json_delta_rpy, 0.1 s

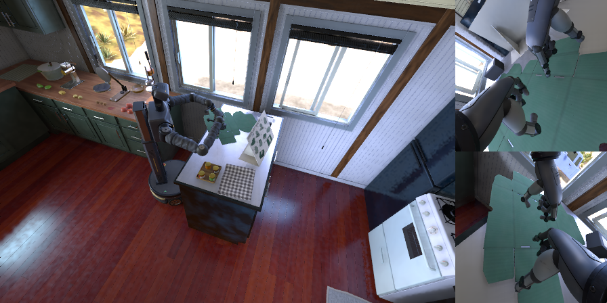R 544 -107 48, -5 -5 -100, 49 87 -7, 71, tips 15 -12 123, 15 104 124, 6 44 74, -10 40 66, -21 39 60. L 571 30 50, 10 1 -100, -78 62 -7, 27, tips 16 -18 107, 16 -77 108, 6 -44 74, -10 -40 66, -21 -39 60. Base. Camera 194 -1512 1327, 20 65 -73, 97 -25 4

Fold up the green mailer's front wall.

{"right": {"position": {"x": 16.2, "y": 15.1, "z": -1.4}, "rotation": {"roll": 0.5, "pitch": -0.4, "yaw": 1.5}}, "left": {"position": {"x": -6.5, "y": 9.4, "z": 0.6}, "rotation": {"roll": -0.4, "pitch": -1.1, "yaw": 2.9}, "grip": 0.25, "thumb": {"thumb_x": -0.9, "thumb_y": 2.9, "thumb_z": 0.6}, "index": {"index_x": -0.1, "index_y": -1.0, "index_z": 0.3}}}
